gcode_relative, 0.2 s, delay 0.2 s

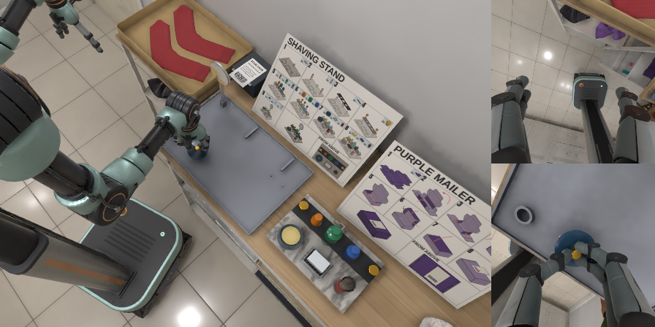R 384 -253 58, 0 0 -100, 44 -90 0, 2, tips 0 -9 144, 12 10 146, -12 10 146. L 491 232 200, 0 0 -100, 0 -100 0, 126, tips 0 75 145, 12 -74 147, -12 -74 147. Base. Camera 21 -637 1032, 36 20 -91, 47 -88 0

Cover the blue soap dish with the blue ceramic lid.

T1 G91 G1 X-15.2 Y-54.0 Z12.3 A-0.4 B-0.3 C-3.9 S0.0
T2 G91 G1 X-0.2 Y-0.7 Z0.3
